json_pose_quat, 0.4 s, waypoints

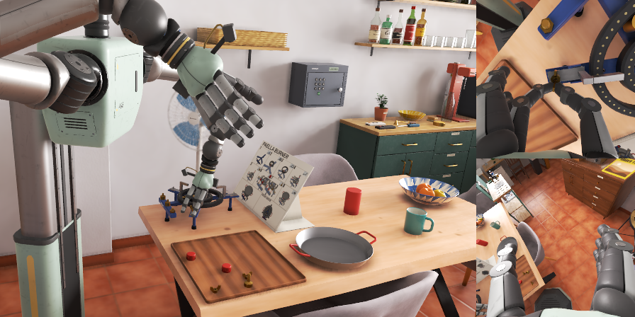R 496 -411 641, 79 9 -60, -4 -98 -19, 126, tips 0 -75 145, 23 74 147, 0 74 147, -23 74 147. L 272 384 102, -20 -9 -98, 25 96 -14, 0, tips 0 5 143, 23 -78 145, 0 -8 146, -23 -83 143. Base. Camera 538 -1171 789, -7 95 -29, 99 10 6
{"right": {"position": [0.496, -0.411, 0.641], "rotation": [0.079, -0.893, 0.060, -0.438], "gripper": 0.126, "thumb": [0.000, -0.075, 0.145], "index": [0.023, 0.074, 0.147], "middle": [0.000, 0.074, 0.147], "ring": [-0.023, 0.074, 0.147]}, "left": {"position": [0.272, 0.384, 0.102], "rotation": [0.092, -0.131, -0.985, 0.058], "gripper": 0.000, "thumb": [0.000, 0.005, 0.143], "index": [0.023, -0.078, 0.145], "middle": [0.000, -0.008, 0.146], "ring": [-0.023, -0.083, 0.143]}, "base": [0.000, 0.000, 0.000]}

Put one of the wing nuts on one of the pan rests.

{"right": {"position": [0.496, -0.411, 0.642], "rotation": [0.079, -0.893, 0.060, -0.439]}, "left": {"position": [0.272, 0.384, 0.098], "thumb": [0.000, -0.025, 0.122], "middle": [0.000, 0.041, 0.100], "ring": [-0.023, -0.088, 0.140]}}
